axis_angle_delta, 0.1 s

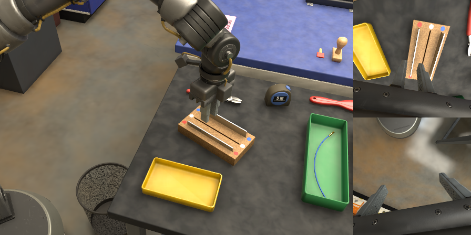R 453 63 1143, 0 0 -100, 0 100 0, 110. L 378 716 973, 0 0 -100, -31 95 0, 22. Camera 904 335 1622, -61 33 -72, 47 88 1

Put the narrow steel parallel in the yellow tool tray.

right position: 0.0 -0.1 0.0
left position: 0.1 0.7 -3.4; rotation: 0.05 -0.13 0.99 3.5
